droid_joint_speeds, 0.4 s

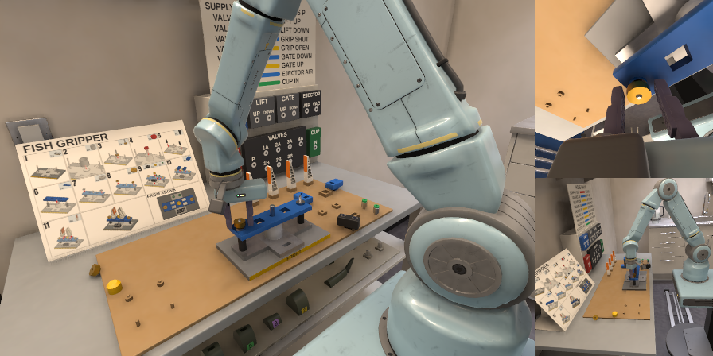R joints -13 26 4 125 -12 35 37, 448 109 103, 0 0 -100, -46 -89 0, 33. Torso joints 516. Base. Camera -29 343 410, 76 -53 -37, -59 -80 -6

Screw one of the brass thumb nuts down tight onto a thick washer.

[0.46, -0.01, 0.59, 0.10, -0.48, 0.01, -1.75, 0.54, 0.000, 0.000, 0.000, 0.000]
